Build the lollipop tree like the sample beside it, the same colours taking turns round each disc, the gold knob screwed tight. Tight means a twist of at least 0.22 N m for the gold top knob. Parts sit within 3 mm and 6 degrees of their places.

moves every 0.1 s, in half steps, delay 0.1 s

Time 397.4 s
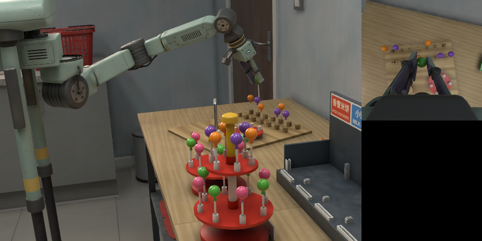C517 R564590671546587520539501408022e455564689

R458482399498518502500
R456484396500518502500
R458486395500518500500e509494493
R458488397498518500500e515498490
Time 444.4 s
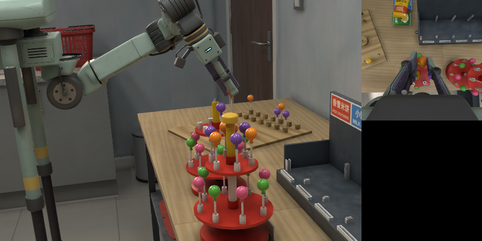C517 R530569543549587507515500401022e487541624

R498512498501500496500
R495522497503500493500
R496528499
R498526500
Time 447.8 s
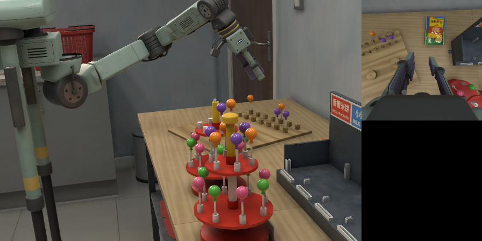C517 R555573603551586507513500401034e474554668

R544522601
R543524599500502500500
R541526597
R541528599500500500500
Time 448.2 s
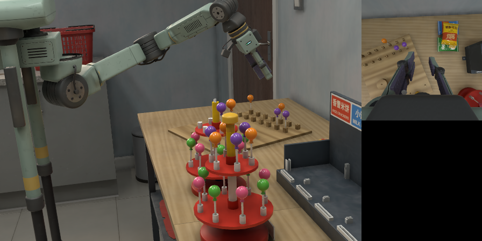C517 R566578627551586506512500401034e469559676

R541528597
R541530597500500500500e498526512
R541534595e499528508
R541538595e503526506
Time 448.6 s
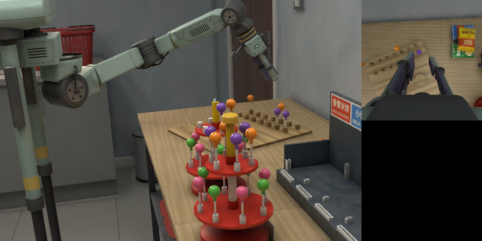C517 R574584648550586506512500401034e467563680

R541542595502500500500
R541550593
R534558576500500500500
R525566557
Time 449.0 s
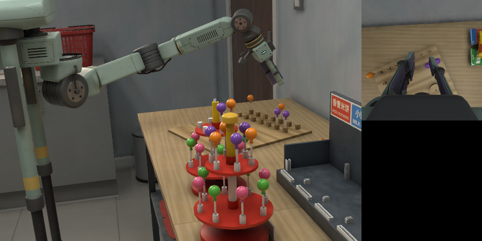C517 R583593668550587506512500401034e468568680

R515564532
R508554513
R502534502
hold
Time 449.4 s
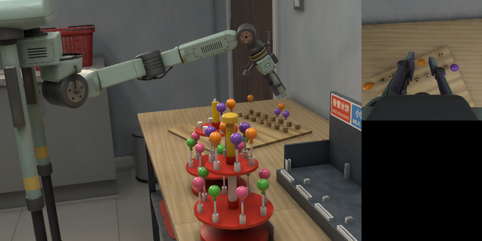C517 R587606676550587506512500401034e469575680

R500504498
hold
hold
R500512500
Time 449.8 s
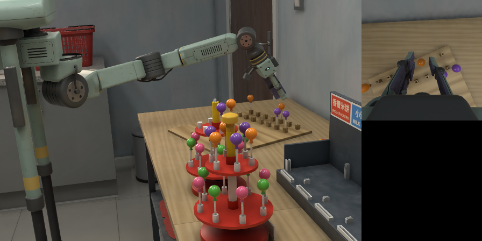C517 R587608676550586506512500401034e468576680

R500526500
R500538500
R502540500
R500536500
